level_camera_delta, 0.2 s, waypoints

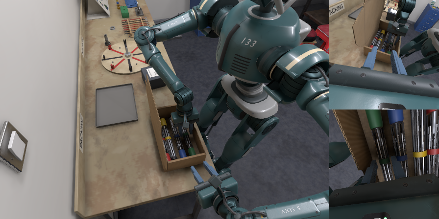R 81 810 532, 9 98 -16, -97 5 -23, 35. L 100 639 283, -33 40 85, 93 -3 37, 34. Base. Camera 849, -2 77 64, 100 2 0

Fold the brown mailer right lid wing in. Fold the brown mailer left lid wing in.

R498457505499499499502 L481504497498502496500 B500500500
